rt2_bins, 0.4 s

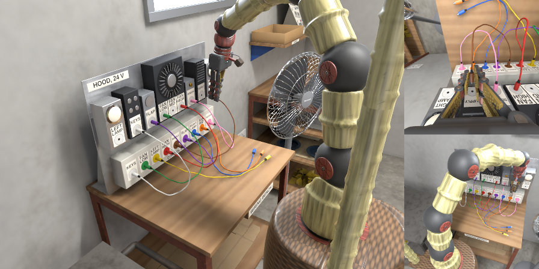R 590 -286 239, 19 1 -98, 1 100 1, 11. Camera -63 692 679, 53 -71 -47, -81 -58 -4

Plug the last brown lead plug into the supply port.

0 140 128 126 128 128 129 254
